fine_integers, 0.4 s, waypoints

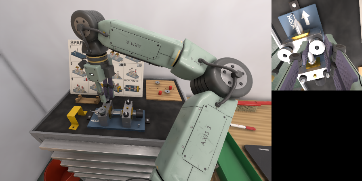R 561 149 1071, 0 0 -100, 95 -31 0, 28. Base. Camera 242 6 1347, 79 5 -61, 7 -100 0
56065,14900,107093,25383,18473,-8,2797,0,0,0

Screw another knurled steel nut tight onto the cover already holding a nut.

56178,14903,106890,30827,5970,-15,1828,-6,10,-1
